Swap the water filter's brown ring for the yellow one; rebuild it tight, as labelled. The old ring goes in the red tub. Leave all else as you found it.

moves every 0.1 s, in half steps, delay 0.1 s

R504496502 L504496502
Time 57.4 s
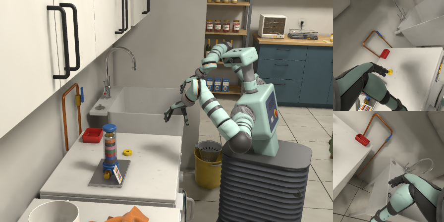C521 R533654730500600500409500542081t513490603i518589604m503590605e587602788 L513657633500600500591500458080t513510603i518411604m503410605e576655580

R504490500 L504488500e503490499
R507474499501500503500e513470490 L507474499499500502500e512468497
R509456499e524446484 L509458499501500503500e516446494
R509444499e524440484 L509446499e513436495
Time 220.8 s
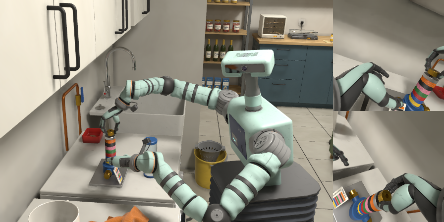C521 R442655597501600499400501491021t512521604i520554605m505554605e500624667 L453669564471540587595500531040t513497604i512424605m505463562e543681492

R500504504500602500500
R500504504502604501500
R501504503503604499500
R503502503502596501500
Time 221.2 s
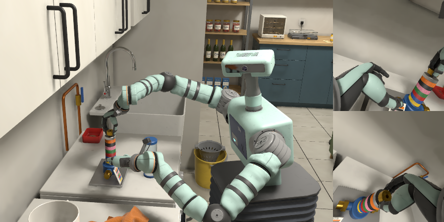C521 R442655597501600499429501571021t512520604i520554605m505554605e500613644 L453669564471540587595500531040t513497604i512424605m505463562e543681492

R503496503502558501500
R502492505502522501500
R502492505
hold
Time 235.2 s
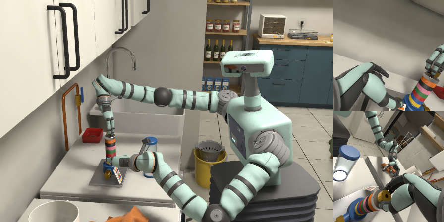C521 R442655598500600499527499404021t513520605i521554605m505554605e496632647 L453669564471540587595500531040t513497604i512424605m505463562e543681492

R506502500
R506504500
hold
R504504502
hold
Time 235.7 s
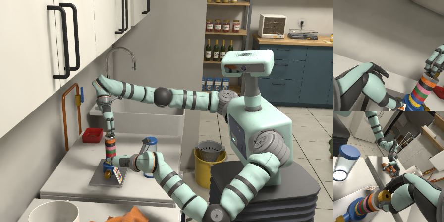C521 R442656597500600499527499404021t513520605i521554605m505554605e496632647 L453669564471540587595500531040t513497604i512424605m505463562e543681492

R504502502
hold
hold
Rt503523493i498489496
hold
R504500502
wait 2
R506498500
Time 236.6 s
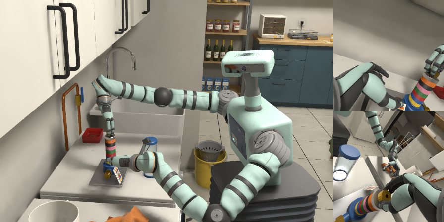C521 R442656597500600499527499404021t513520605i521554605m505554605e497632647 L453669564471540587595500531040t513497604i512424605m505463562e543681492

R504498502
R504496502
R506494502
R507496505
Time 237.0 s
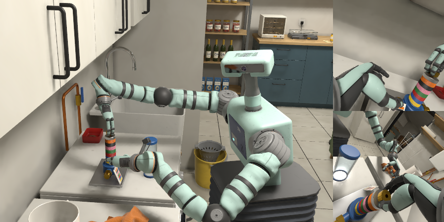C521 R441655597500600500527499404021t513521605i521554605m505554605e497631647 L453669564471540587595500531040t513497604i512424605m505463562e543681492

R507500503498500499500
R506502502
R507504503
hold
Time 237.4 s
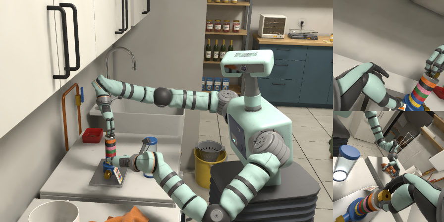C521 R442656598501600499527499404021t513521605i521555605m505554605e496632647 L453669564471540587595500531040t513497604i512424605m505463562e543681492

R503506503
R503504503
hold
R504502502
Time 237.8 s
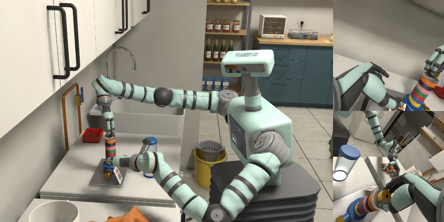C521 R442656598501600499528499404021t513521605i521555605m505554605e496632647 L453669563471540587595500531040t513497604i512424605m505463562e543681492

hold
R505502504
R507500503
hold
R504500502
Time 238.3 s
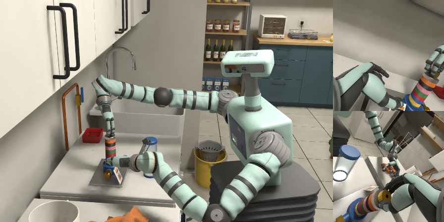C521 R442656598501600499527499404021t513521605i521555605m505554605e496632647 L453669564471540587595500531040t513497604i512424605m505463562e543681492

hold
hold
R504502502
hold
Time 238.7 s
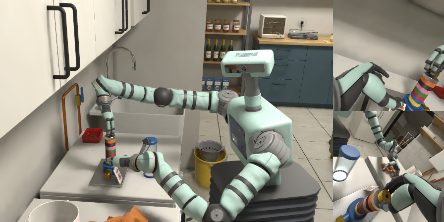C521 R442656598501600499528499404021t513521605i521555605m505554605e497632647 L453669564471540587595500531040t513497604i512424605m505463562e543681492

R506502500
R507500499
hold
R507498499
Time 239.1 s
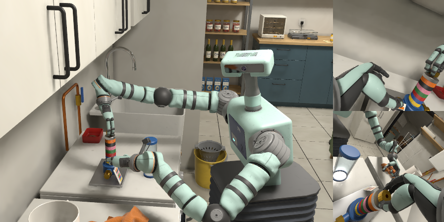C521 R442656598501600499527499404021t513521605i521554605m505554605e497632647 L453669564471541587595500531040t513497604i512424605m505463562e543681492

R505496498
hold
R504500500500500500500
hold
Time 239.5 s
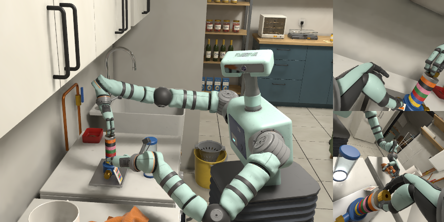C521 R441655597501600499527499404021t513521605i521554605m505554605e497632646 L453669564471541587595500531040t513497604i512424605m505463562e543681492

R504502500
R505502498
R503500497
R503498499
hold
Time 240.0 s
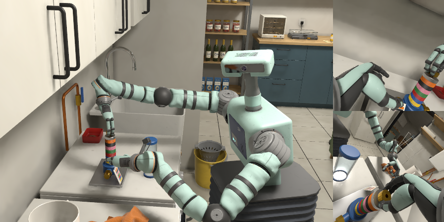C521 R441655597501600499528499404021t514521605i521554605m505554605e497631646 L453669564471541587595500531040t513497604i512424605m505463562e543681492

R504500500
R504502500
hold
R504502502
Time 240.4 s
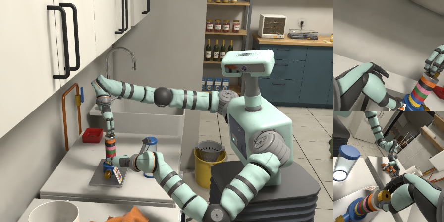C521 R441656597501600499528499404021t514521605i521554605m505554605e497631646 L453669564471541587595500531040t513497604i512424605m505463562e543681492

hold
R502500501
R502498501
R503496503
hold
R506498502i497487496
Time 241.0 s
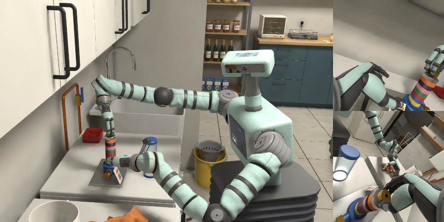C521 R441655598501600499528499404021t514521605i521555605m506554605e497631645 L453669564471540587595500531040t513497604i512424605m505463562e543681492

R506500502
R504502502
R506504502
R503504503
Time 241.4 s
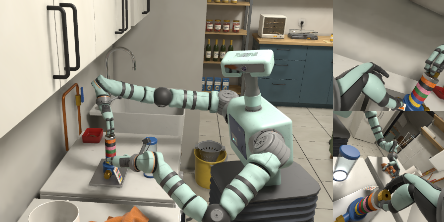C521 R441656598501600499528499404021t514521605i520555605m505554605e497631646 L453669564471540587595500531040t513497604i512424605m505463562e543681492

R504500506
R507500505
R506500507
R508496508
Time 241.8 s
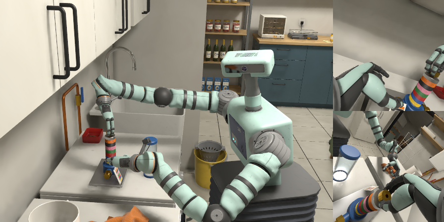C521 R442655598501600499527499404021t513521605i520555605m505554605e496632647 L453669563471540587595500531040t513497604i512424605m505463562e543681492

R507496503
R506500502
hold
R506502502
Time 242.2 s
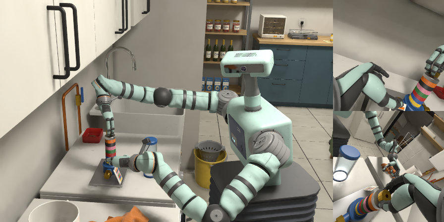C521 R442655598501600499527499404021t513521605i520555605m505554605e496632647 L453669564471540587595500531040t513497604i512424605m505463562e543681492

hold
R507504503
R509502504
R507498503
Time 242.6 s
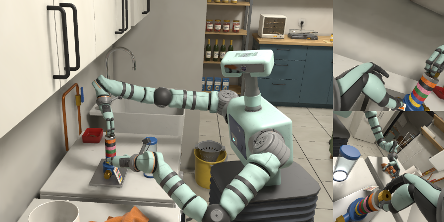C521 R442656598501600499527499404021t512521605i520555605m505554605e496632648 L453669564471540587595500531040t513497604i512424605m505463562e543681492

R504500500
hold
hold
R504502502
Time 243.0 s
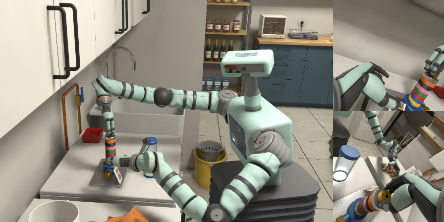C521 R442655598501600499527499404021t513521605i520555605m505554605e497632647 L453669564471541587595500531040t513497604i512424605m505463562e543681492

R506504502
R506502500
R507500499
R506500500
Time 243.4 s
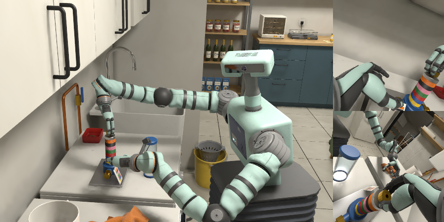C521 R442656598501600499527499404021t513521605i520554605m505554605e497632647 L453669564471541587595500531040t513497604i512424605m505463562e543681492

hold
hold
R506500502500522500500
R506500502500548500500
R505498504500572500500
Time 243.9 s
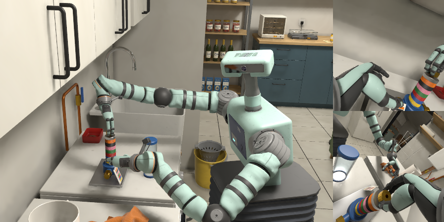C521 R442656598501600500516499401021t512521605i520554605m505554605e497635654 L453669564471540587595500531040t513497604i512424605m505463562e543681492

R507498505500592500500
R507500503499600502500
R509500504497602501500
R509498504497602501500
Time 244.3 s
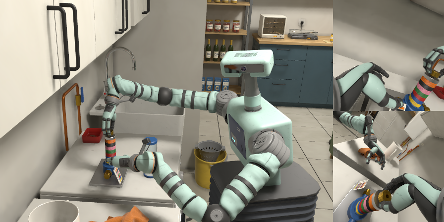C521 R442656598500600500458500409021t511521605i520554605m505555605e499637668 L453669563471540587595500531040t513497604i512424605m505463562e543681492

R510498502498602499500
R511498500498602499500t507520493m500487495
R511500500500602500500
R512500498500602500500
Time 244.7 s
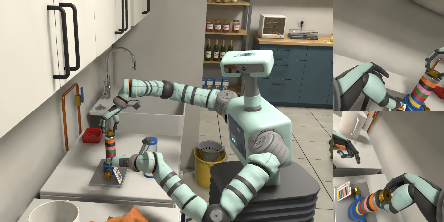C521 R442656598500600499404499473021t512523604i521557605m506557606e500626669 L453669564471541587595500531040t513497604i512424605m505463562e543681492

R512500497500602500500
R510500496500602500500t503518494i497483495
R511500494501602498500
R511500494503602499500
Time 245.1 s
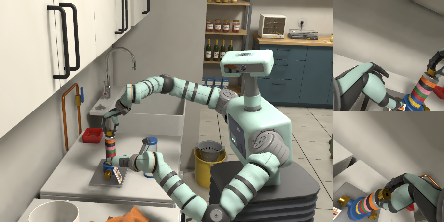C521 R442656598499600499408499539021t515524604i521558606m506556606e499618657 L453669564471541587595500531040t513497604i512424605m505463562e543681492

R509500493503594499500
R509492495500558500500e514480421
R509488495500520500500e511486463
R508488497t499517494
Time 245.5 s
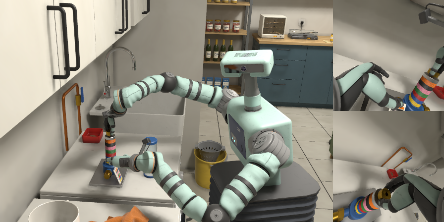C521 R443656598499600501449499586021t516524604i521558606m506556606e502611637 L453670564471541587595500531040t513497604i512424605m505463562e543681492

hold
hold
R510492496499502502500t500514496i497487496m499491496
R510494496499496502500t500505499i499496499m500497499
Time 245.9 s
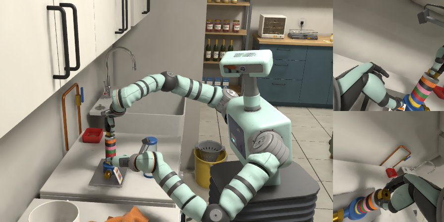C521 R442655598499600501451499587021t515523604i521558606m506556606e502609636 L452669564471541587595500531040t513497604i512424605m505463562e543681492

R510496498498458499500t500499500i500501500m500501500
R508498497498414499500t500498500m500501500
R504498500500394500500t500497500i500499500m500501500
R503500499498390499500t500496500i500499499m500500499
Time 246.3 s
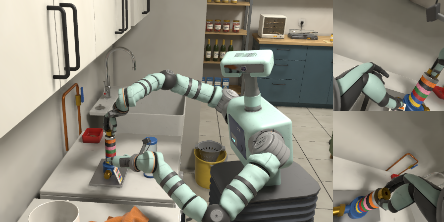C521 R443655598499600500426499567025t516523604i521562606m506559606e501611647 L453669564471540587595500531040t513497604i512424605m505463562e543681492

R501502498498388499500t500494500i499501499m500504499
R501500498500390500500t498494500i499502499m500504499
R500498500500390500500t498496500i499501499m500503499
R499498502500390500500t498498500
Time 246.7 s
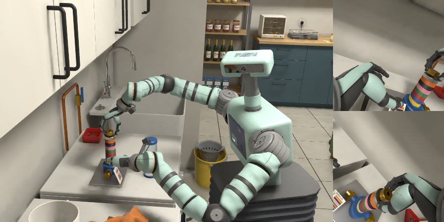C521 R443656598500600500400500490034t515517604i520564605m506564606e500622667 L453669564471541587595500531040t513497604i512424605m505463562e543681492

R499498502500392500500i500499500m499500500
R497498501500392500500m499499500
R496500498500390500500t499500500
R500500496500392500500t499502500i500498500m500497500
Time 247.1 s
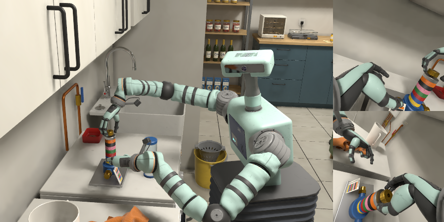C521 R442656598500600501440501420036t513516604i520564605m505564605e500633671 L453669564471541587595500531040t513497604i512424605m505463562e543681492

R504498495500394500500t499505500i500495500m500495500
R505496498500400500500t500504500m500495500
R507496499500436500500t500504500i500496500m500495500
R507496499501484503500t500499500i500496500m500495500
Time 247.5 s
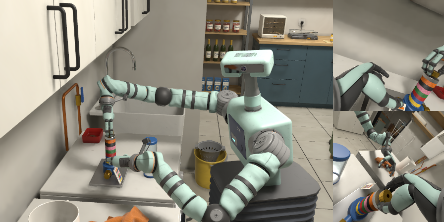C521 R442656597501600499521499402028t513518604i520559605m505559605e496632650 L453669564471541587595500531040t513497604i512424605m505463562e543681492

R504496502504540502500i500496500m500495500
R503498503502586501500i500496500m500495500
R503498503499604502500i500496500m501500500
R503496503499608502500t500501500i499500500m500499499
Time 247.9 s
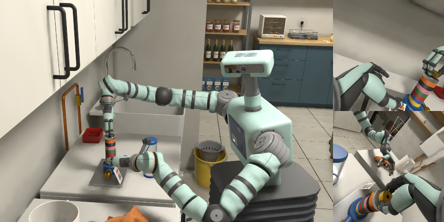C521 R442656597500600501493501400026t513517604i520555605m505556606e497635661 L453669564471540587595500531040t513497604i512424605m505463562e543681492

R501496503500608500500t501507499i499498499m500496498
R501496503500608500500t501513497i499495498m499492497
R501496503499608502500t501516496i499493498m499490496
R503496503499608502500i499493498
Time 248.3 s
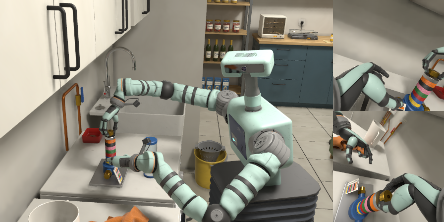C521 R442657597501600501423502437022t513520604i520555605m505556606e500629671 L453669564471540587595500531040t513497604i512424605m505463562e543681492

R503496503499608502500i499493498m500489496
R502496505501610503500i499492498
R505496504502610501500
R507496505502608501500
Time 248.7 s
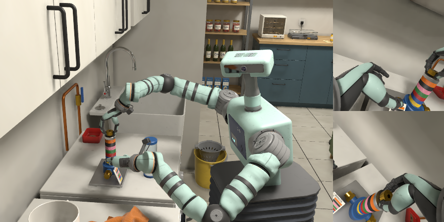C521 R442657598501600499401501513021t513522604i520554605m506556605e500619662 L453669564471540587595500531040t513497604i512424605m505463562e543681492

R507496505502608501500
R507496505502604501500t500510497i499493498m499491497
R509496504501570503500t499504499i499498499m500497499
R507496503501524503500t499500500i500501500m500501500
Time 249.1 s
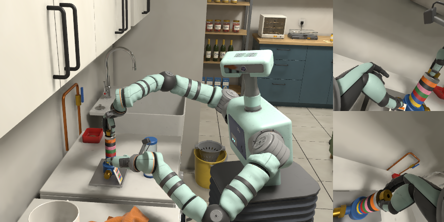C521 R441657598501600499441501581021t515521604i520554605m506556605e501611640 L453669563471540587595500531040t513497604i512424605m505463562e543681492

R507496503502466501500t499499500i500501500m500501500
R506496502500418500500t499498500i500501500m500502500
R503496503500396500500t499497500i500501500m500502500
R501496503500392500500t499495500i499504500m500505500
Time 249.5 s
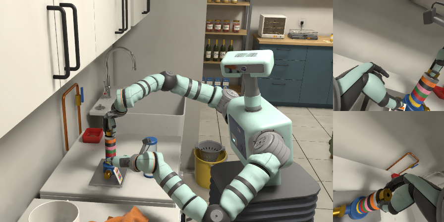C521 R442657598501600500427501568026t514520604i521558606m506559606e501612646 L453669564471540587595500531040t513497604i512424605m505463562e543681492

R500496500500392500500t499496500i499505499
R501496498500392500500i499505499
R503498499500390500500i500502500
R502498501498390499500t499500501
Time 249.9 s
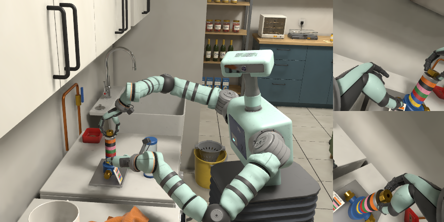C521 R442656597501600501402501482035t513516604i520564605m506563606e500625669 L453669564471540587595500531040t513497604i512424605m505463562e543681492

R501498503498392499500
R502498501498392499500i500499500
R503498499500392500500
R503498499500390500500t500503500i500498500m499497500
